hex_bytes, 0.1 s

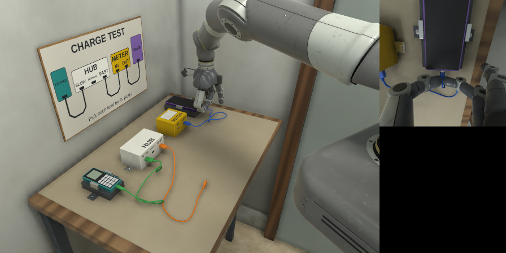R 61 561 1009, 1 100 1, 47 -2 88, 2, tips 0 -14 158, 30 96 176, 0 11 160, -30 94 176. Base. Camera 591, 0 54 84, 100 0 0

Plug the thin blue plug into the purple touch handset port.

80B8017F9800800800FFF800800800800800800800800800800800800800800800
